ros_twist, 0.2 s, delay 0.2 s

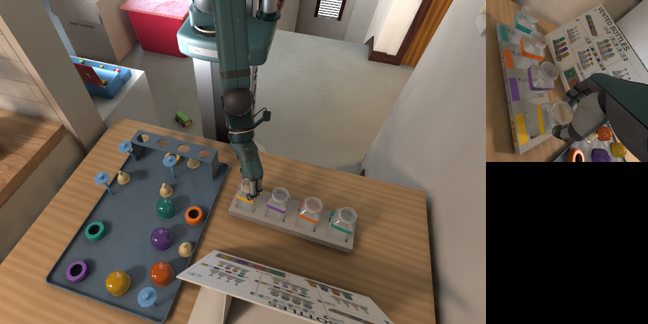R 550 241 126, 3 -7 -100, 86 51 -1, 47, tips 11 16 124, 21 78 126, 4 78 125. Base. Camera 982 314 812, -59 -12 -80, -23 97 2

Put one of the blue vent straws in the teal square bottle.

twist: {linear: {x: 0.000, y: 0.001, z: 0.061}, angular: {x: 0.00, y: 0.00, z: 0.00}}
gripper: {position: 0.056}
thumb: {thumb_x: 0.005, thumb_y: -0.024, thumb_z: 0.000}
index: {index_x: 0.000, index_y: 0.030, index_z: 0.000}
middle: {middle_x: 0.000, middle_y: 0.031, middle_z: 0.000}
cmd_vel: {linear: {x: 0.000, y: 0.000}, angular: {z: 0.00}}
